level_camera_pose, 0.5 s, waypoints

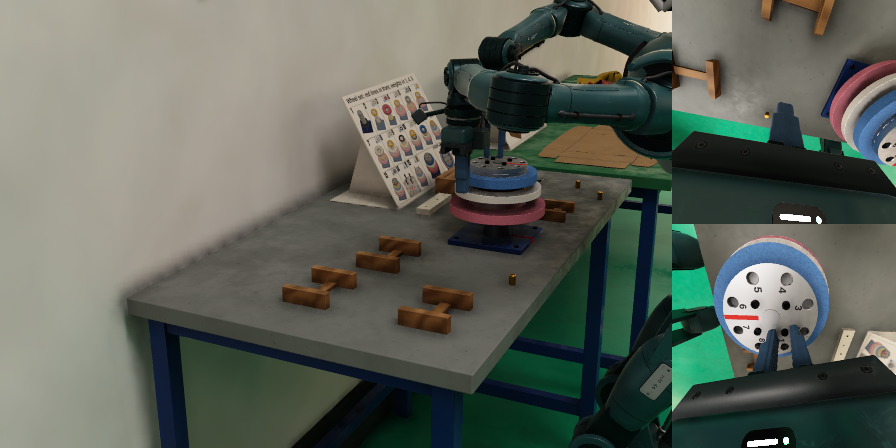R 323 434 1780, 0 100 0, -97 0 24, 17. L 228 448 1570, 0 100 -1, 48 1 88, 0. Base. Camera 620, -1 31 95, 100 3 0
R581608695500600500403500524017 L557612643500600499548501588000 B500500500

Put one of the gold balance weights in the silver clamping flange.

R581609695499600499402499518000 L557612643500600499548501588001
